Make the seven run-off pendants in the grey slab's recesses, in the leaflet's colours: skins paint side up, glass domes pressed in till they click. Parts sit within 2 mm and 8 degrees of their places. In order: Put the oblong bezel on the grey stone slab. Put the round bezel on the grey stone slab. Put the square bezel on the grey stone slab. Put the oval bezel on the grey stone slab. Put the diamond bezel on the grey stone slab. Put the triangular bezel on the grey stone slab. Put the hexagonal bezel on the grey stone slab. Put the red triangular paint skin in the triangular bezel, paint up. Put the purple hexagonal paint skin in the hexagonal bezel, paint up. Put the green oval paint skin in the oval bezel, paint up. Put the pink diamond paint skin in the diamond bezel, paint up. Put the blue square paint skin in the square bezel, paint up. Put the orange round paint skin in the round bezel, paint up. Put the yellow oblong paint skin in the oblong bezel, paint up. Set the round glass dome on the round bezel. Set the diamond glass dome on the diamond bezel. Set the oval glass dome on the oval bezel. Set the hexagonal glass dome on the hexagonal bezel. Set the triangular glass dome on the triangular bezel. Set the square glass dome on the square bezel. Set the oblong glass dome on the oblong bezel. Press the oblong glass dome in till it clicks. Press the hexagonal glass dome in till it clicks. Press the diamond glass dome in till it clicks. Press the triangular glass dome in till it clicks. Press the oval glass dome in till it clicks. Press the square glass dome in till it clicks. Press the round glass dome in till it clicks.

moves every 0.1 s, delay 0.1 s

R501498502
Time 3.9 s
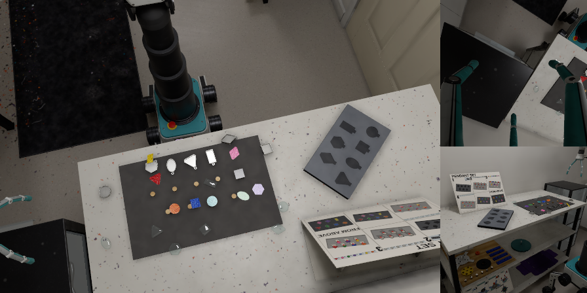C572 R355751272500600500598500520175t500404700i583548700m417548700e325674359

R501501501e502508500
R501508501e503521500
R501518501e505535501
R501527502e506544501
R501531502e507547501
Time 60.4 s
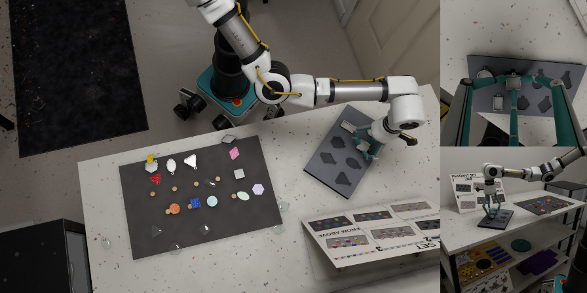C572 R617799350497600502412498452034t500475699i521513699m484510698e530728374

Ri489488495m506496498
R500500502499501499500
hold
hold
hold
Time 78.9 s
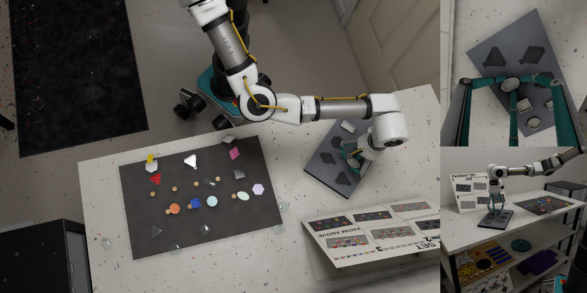C572 R606802337497600500508500600039t500472699i521512699m478513698e518722357

Ri503502501m498501501
Rm498501501
hold
Rt500499501i500501500
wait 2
R499496501
R499492501
R500486501
R500482502
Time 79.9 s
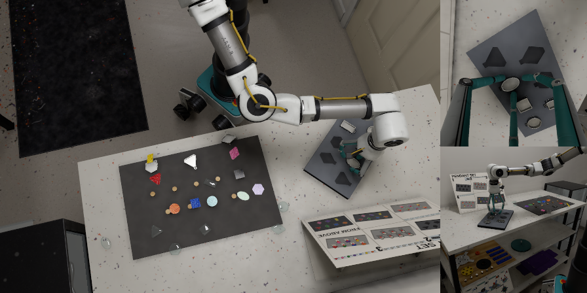C572 R606801337497600500508500600045t500471700i525514700m476514700e518722357

R500485502
hold
R500495501
hold
hold
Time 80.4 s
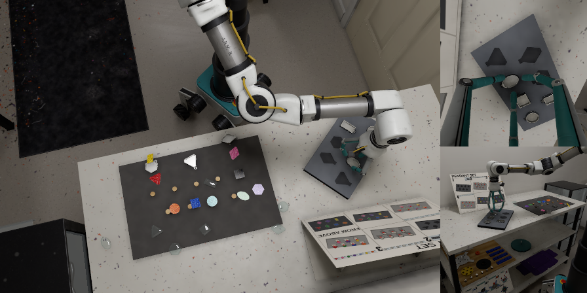C572 R606797338498600500508500600045t500471700i525514700m476514700e517720356

hold
hold
R500500502e503496502
Re503492503
Re504488505
Re504485506
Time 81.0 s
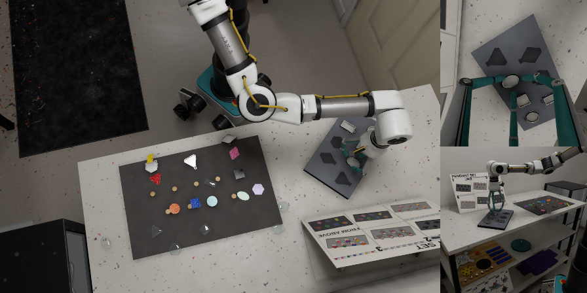C572 R606797337497600500508500600045t500471700i525514700m476514700e518719356

Re505483507
Re505482507
R499499501e505483507
R499498501e504485506
Re504489504
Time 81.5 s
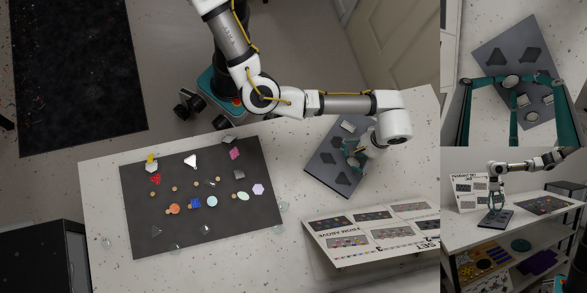C572 R606797337497600500508500600045t500471700i525514700m476514700e519713359

hold
hold
hold
hold
R489496501499498500500t500496500i504502500m496502500
R478495501499495500500t500495500i505503500m495503500
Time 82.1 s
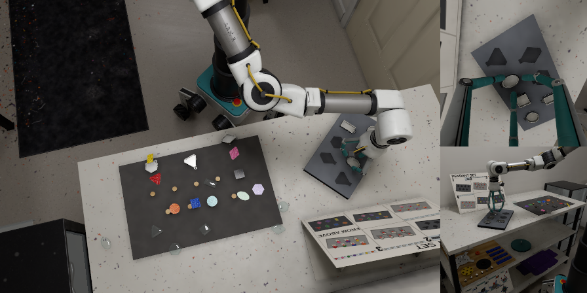C572 R606797337497600500508500600045t500471700i525514700m476514700e519710360

R461494501498491500500
R447494502497488499500
R435494504497486499500
R429494506497485499500
R426495508497484500500
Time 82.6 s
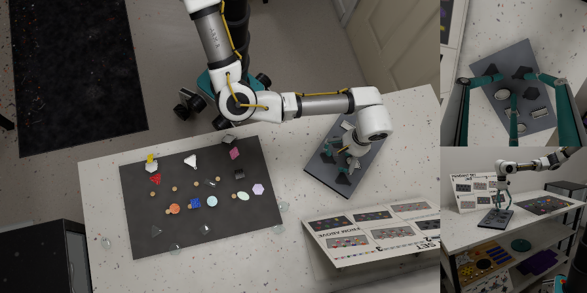C572 R591795337499600496495504600056t500466700i529517700m471517700e501713353

R425495510496483500500
R425496513496483501500
R425497515496482501500
R426498517496482501500
R427498518496482501500
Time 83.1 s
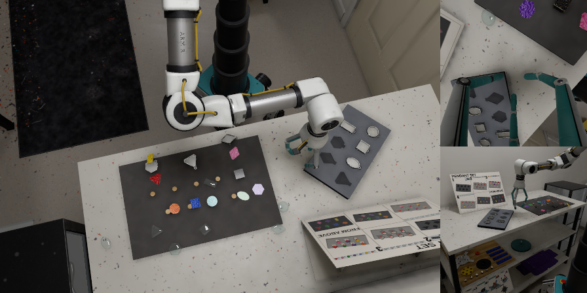C572 R560794340501600490472510596056t500466700i529517700m471517700e469711347

R427499521496483501500
R427500523496483501500
R428501525496482501500
R429502527496482502500
R432502528496482502500
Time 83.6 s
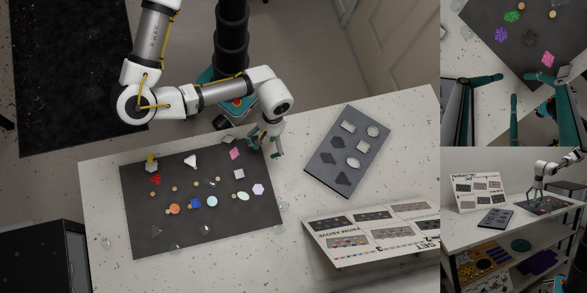C572 R530794347503599484449515585056t500466700i529517700m471517700e441699347

R435503529496483502500
R443504527496485502500
R453505524497487501500
R467507519497490501500
R478508513498493501500
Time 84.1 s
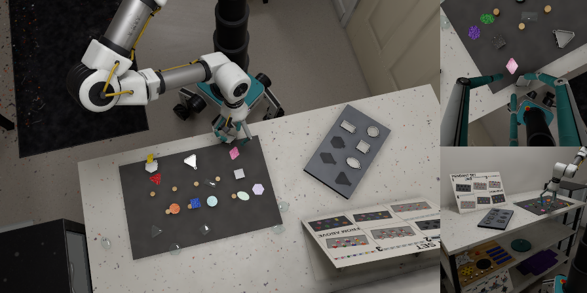C572 R505796357505598479431519570056t500466700i529517700m471517700e423686350

R487506508
hold
hold
hold
hold
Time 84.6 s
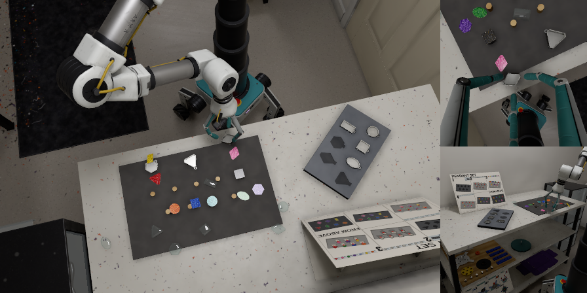C572 R499798360506597478427519565056t500466700i529517700m471517700e420684351

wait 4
R501499501
hold
hold
R501499501
hold
hold
hold
R500499501
hold
hold
R500506500500501500500
R500512498
R501515497
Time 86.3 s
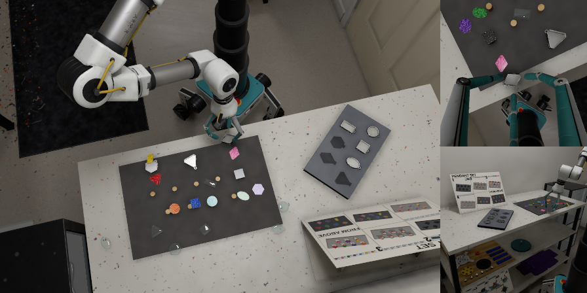C572 R499798360506597478427519566056t500466700i529517700m471517700e420684351

R501514498500501499500
R501511499
R501508499
R500505499500500500500
hold
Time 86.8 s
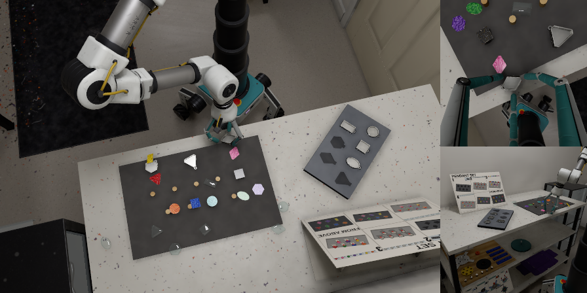C572 R500804358506597478428519567056t500466700i529517700m471517700e421687351

hold
hold
hold
Rt500506500i495497500m505497500
Rt500512500i490494500m510494500
Rt500504499i496497499m505497499
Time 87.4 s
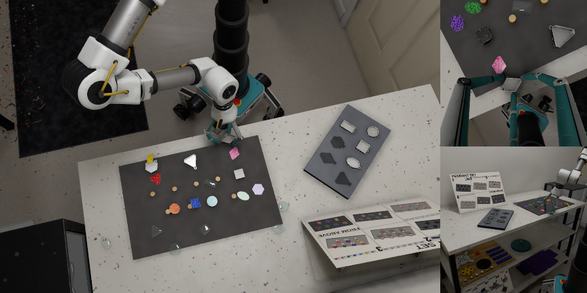C572 R500805358506597478428519567049t500470700i527516700m473516700e421687352

Rt500508498i490494498m510494497
Rt500510497i488493496m513493496
Ri487493497m513493497
Rt500510497i486492496m514492496
hold
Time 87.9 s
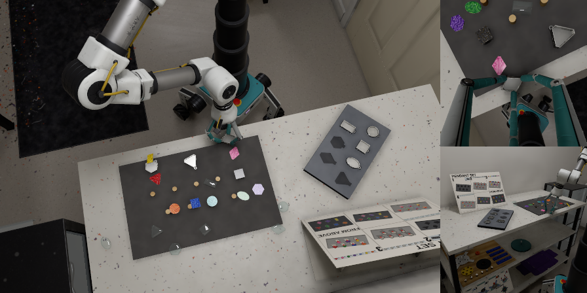C572 R500805358506597478428519567037t500475699i522512699m479513699e421687352

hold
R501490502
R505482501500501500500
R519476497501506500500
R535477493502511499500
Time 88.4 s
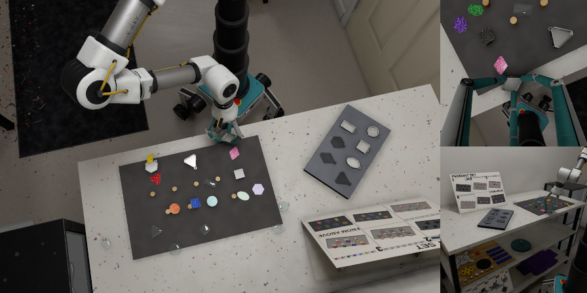C572 R501802358506597479428519567037t500476698i522512699m479513699e421686351

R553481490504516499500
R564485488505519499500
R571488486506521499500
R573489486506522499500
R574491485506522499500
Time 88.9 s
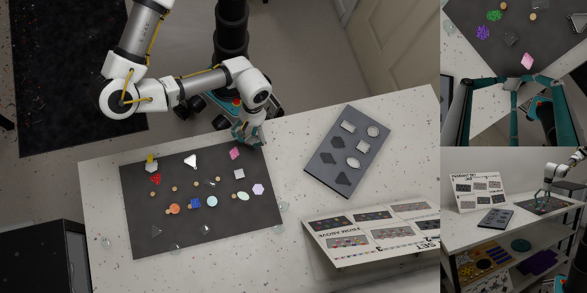C572 R523796353503599484447516583037t500476698i522512699m479513699e433697349

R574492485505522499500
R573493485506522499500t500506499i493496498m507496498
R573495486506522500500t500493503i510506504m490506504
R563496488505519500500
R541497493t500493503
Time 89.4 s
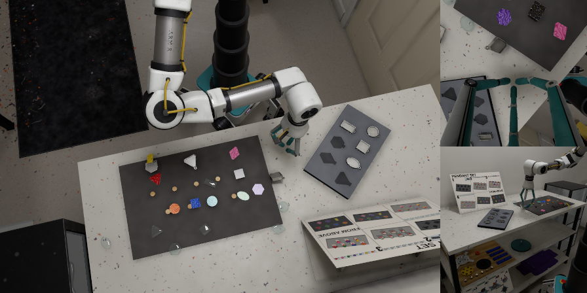C572 R553794347500600492475508597020t500482698i513508698m487508698e460710348

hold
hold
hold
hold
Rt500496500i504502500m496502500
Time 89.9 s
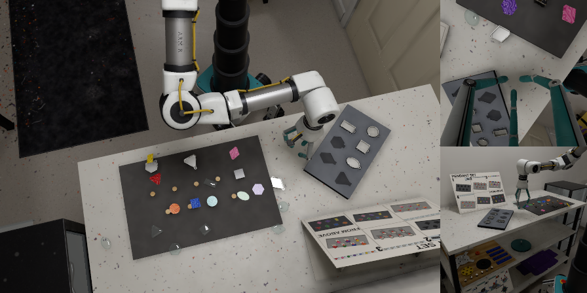C572 R560793346499600494482506598031t500478700i519511699m482511699e470713348

Rt500491500i508505500m491505500
Rt500489500i510506500m490506500
hold
hold
hold
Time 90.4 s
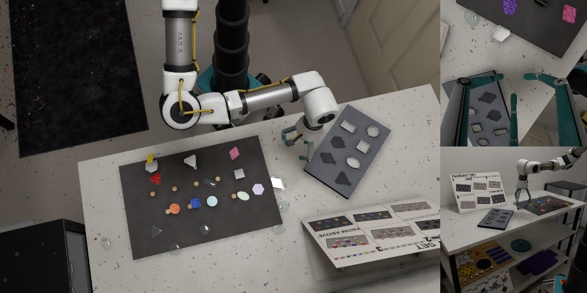C572 R560793346499600494482506598056t500466700i530517699m471517699e469713348

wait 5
R500498502
hold
hold
hold
R495498493501495500500
R490498485501490500500
R484498475502484500500
R481500470502480500500
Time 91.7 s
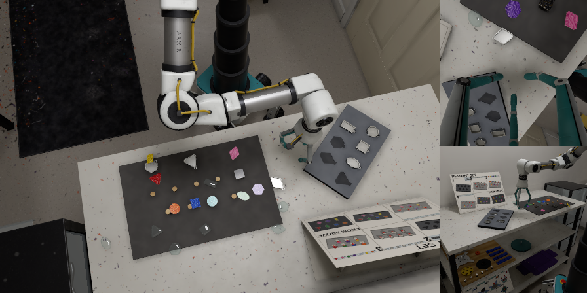C572 R558793343499600494476505597056t500466700i530517699m471517699e468712348

R479501467503478500500
R479502466503477500500
R478503465503476499500
R478505465503476499500
R479507468503478499500
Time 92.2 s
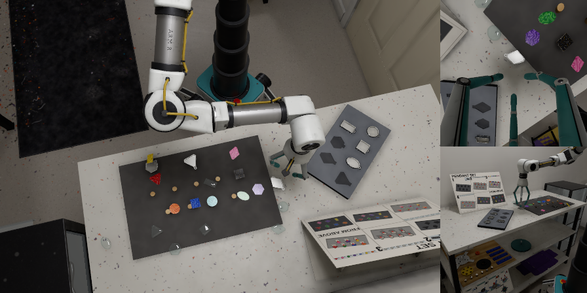C572 R550794330501600499447501585056t500466700i530517699m471517699e461704343

R481508470502480499500
R485508476502484499500
R489507483501488499500
R494504492
R497502497
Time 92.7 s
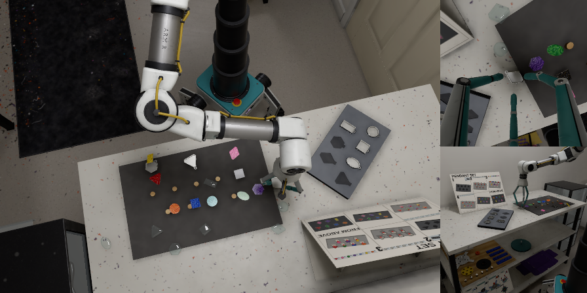C572 R543798319502600502428500569056t500466700i530517699m471517699e457700342

hold
hold
hold
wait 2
R499498502500514500500
R499498503500529501500
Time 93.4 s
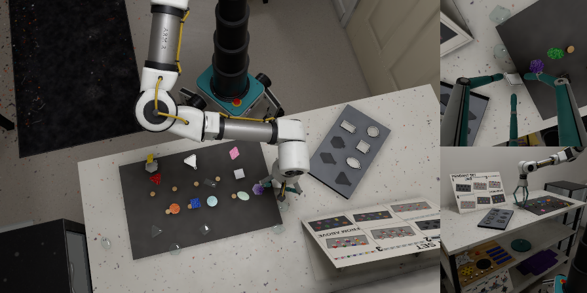C572 R543798318502600502428500569056t500466700i530517699m471517699e457700342

R498499504500540501500
R498499504500544501500
R498500505499545502500
R498499505499546502500
R498500505499546502500
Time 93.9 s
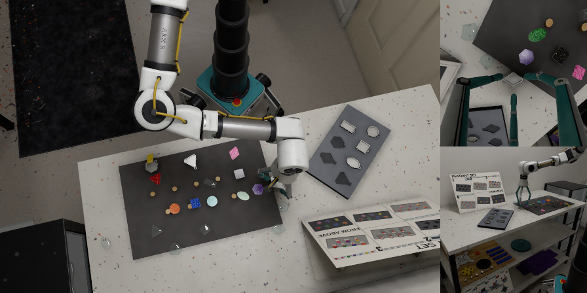C572 R542798319501600501475499597056t500466700i530517699m471517699e456702343

R498499504499544501500
R498499503499532501500
hold
hold
hold
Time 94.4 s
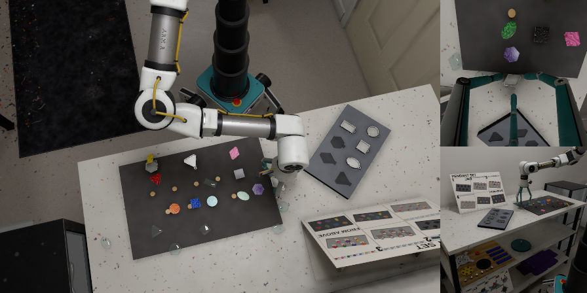C572 R542799320500600500521500598056t500466700i530517699m471517699e456705345

hold
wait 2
R500505502500501500500
R500510502500502500500
R500513502
R500512502
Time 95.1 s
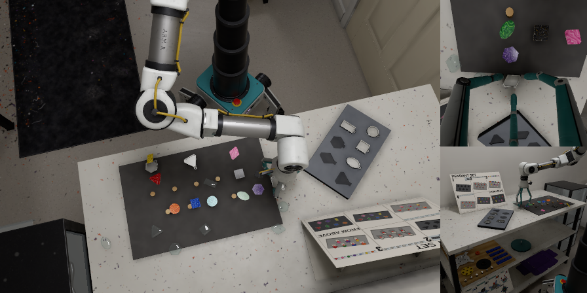C572 R541801320500600500523500597056t500466700i530517699m471517699e456706346

R500510502
R500508501
R500504501
hold
hold
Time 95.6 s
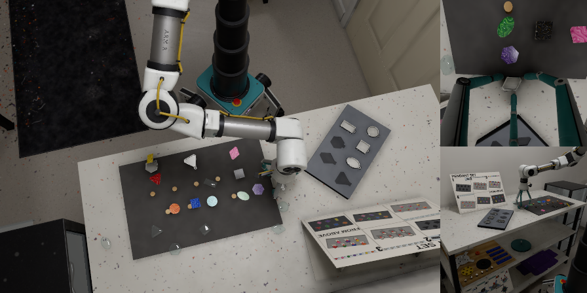C572 R542805320500600500524500597056t500466700i530517699m471517699e457708347

hold
Rt500506500i496498500m504497500
hold
Rt500506500i496498500
Rt500502500i499499500
Rt500506499i494496499m506496499
Rt500500499i499499500m501499500
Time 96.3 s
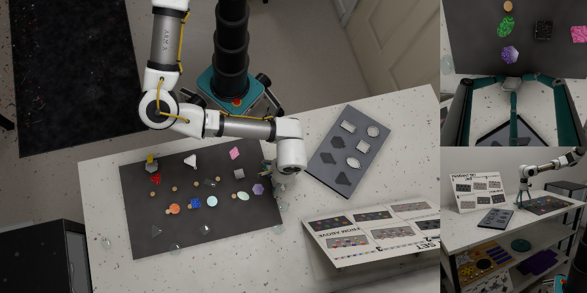C572 R542805320500600500524500597045t500473700i526515699m475514699e457708347

Rt500499500i499499500m501500500
Rm499501501
R502499501
R505499500
R508499499
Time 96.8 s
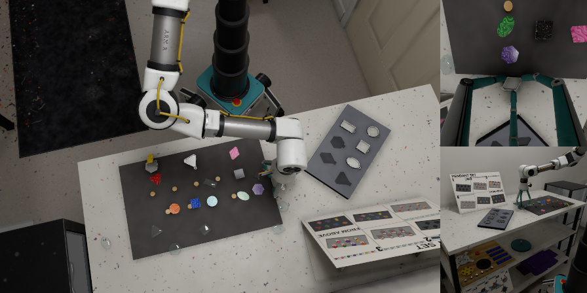C572 R542805320500600500524500597041t500473699i523513699m477513700e457708347

R509499499
R508499499
hold
hold
hold
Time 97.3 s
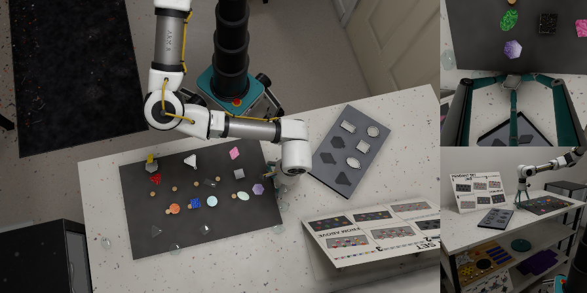C572 R545805319500600500524500597041t500473700i524513699m477513700e460709347

hold
Rt500495500i504503501m496502500
hold
Ri503502500
hold
R500499501
R500502501
R500503501
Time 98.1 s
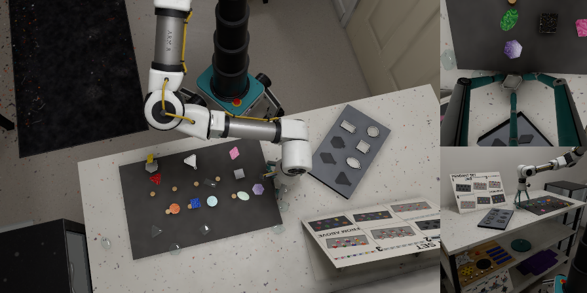C572 R545805319500600500524500597051t500468700i527516699m473516700e460709347

hold
hold
hold
hold
Rt500505500i496498500m505497500
hold
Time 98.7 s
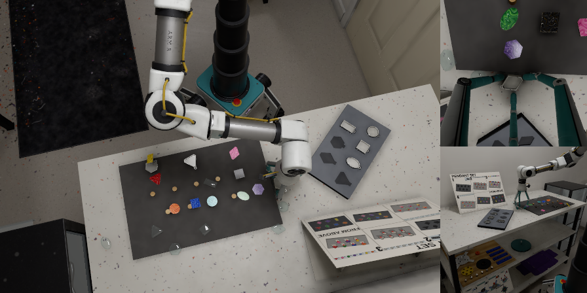C572 R545806319500600500524500597050t500468700i527516699m473515700e461709347

Rt500505500i496498500m505497500
Rt500505500i496497500m505498500
Rt500505500i496497500
Rt500503499i496497499m505497499
Rt500507498i490494497m510494497
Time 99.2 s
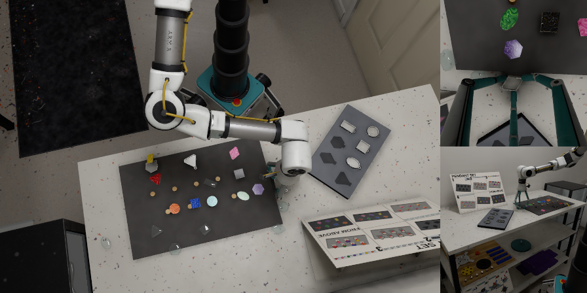C572 R545806319500600500524500597039t500475700i523514700m479513700e461710347

Rt500511497i485491495m515491495
Rt500511497m514491495
hold
Rm513492495
hold
hold
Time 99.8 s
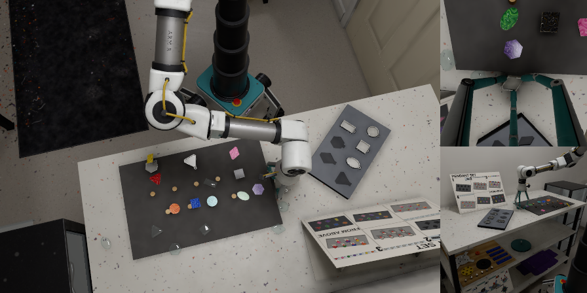C572 R545806319500600500524500597037t500475699i522513699m480512699e461710347

R500491502
R502482503
R511474507500499500500
R523472513501497501500
R539476521501494501500
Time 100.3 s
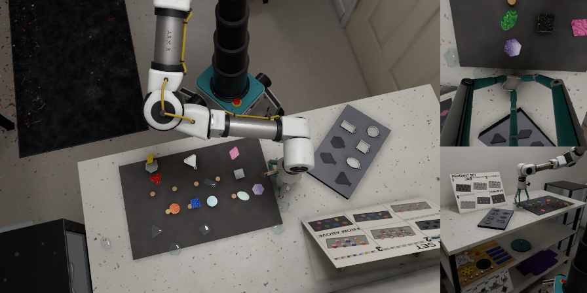C572 R547801320500600500523500597037t500475699i522513699m480512699e460708346

R550483528501492502500
R558488533501491502500
R560492534500491502500
R559496533500491501500
R556499531500492501500
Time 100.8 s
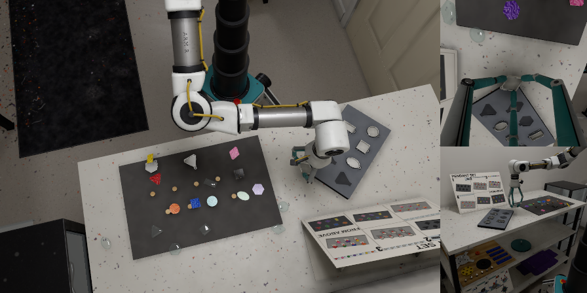C572 R567795331498600501512499599037t500475699i522513699m480512699e477711347

R548502528500493500500
R539505523500494500500
R526509516500496500500
R515510509
R507508505
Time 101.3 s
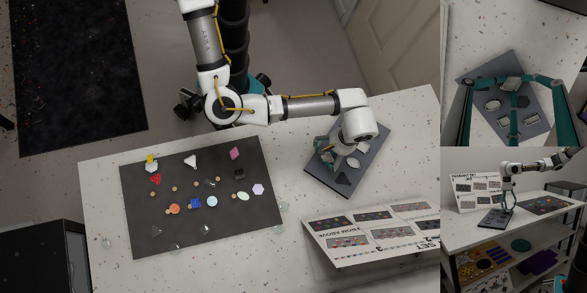C572 R584798341497600502504499600037t500475699i522513699m480512699e495714352

hold
hold
hold
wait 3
R501501501500499501500
R501502501499499502500
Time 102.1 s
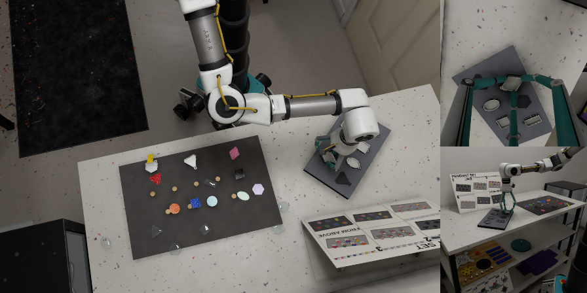C572 R585800341497600501503499600037t500475699i522513699m480512699e497715353

R502503501
R501503501
R500503502500500501500
R500502502
R500501502
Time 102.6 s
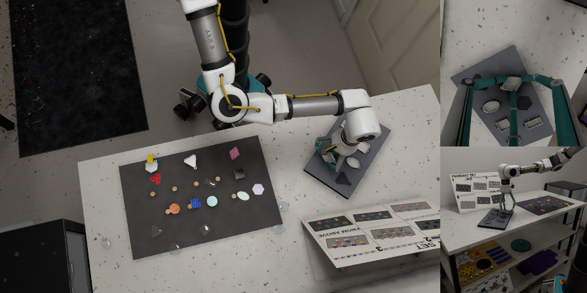C572 R586801341495600501503499600037t500475699i522513699m480512699e499715354

Ri485492495m513493496
hold
hold
Rt500505499i493496498m507496498
Rt500499500i501500500m501500500
Rm499500500
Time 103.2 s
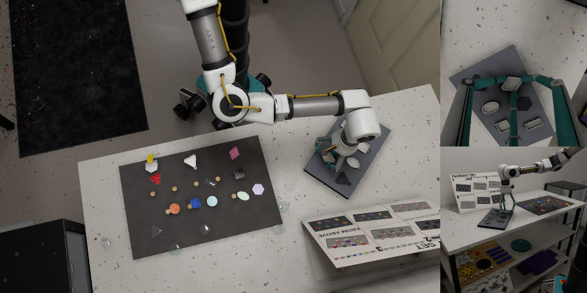C572 R586802341494600501503499600037t500475699i522514699m479512699e500715354

Rt500499500i501501500m499501500
Rt500498500i501501500m498501500
Rt500497500i502501500m498501500
Rt500496500i503502500m495502500
Rt500497500i502501500m496502500
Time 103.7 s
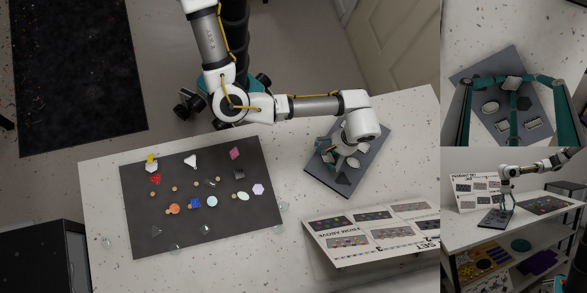C572 R586802341494600501503499600044t500472699i525515699m477513700e500715354

hold
hold
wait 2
R497490501t500503499i497498499m504498499
R491482501500501500500t500507499i492495498m509495498
R475479501500503500500t500502500i498498500m503499500
